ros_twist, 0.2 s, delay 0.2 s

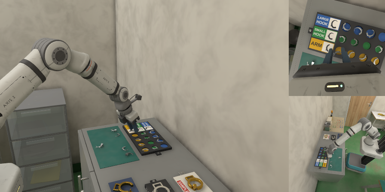R 621 450 43, 34 21 -92, 51 -86 -1, 27. Base. Camera 449 -590 599, 20 92 -34, 98 -20 2

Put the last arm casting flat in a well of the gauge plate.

twist: {linear: {x: 0.003, y: -0.001, z: -0.007}, angular: {x: 0.00, y: 0.00, z: 0.00}}
gripper: {position: 0.025}
cmd_vel: {linear: {x: 0.000, y: 0.000}, angular: {z: 0.00}}
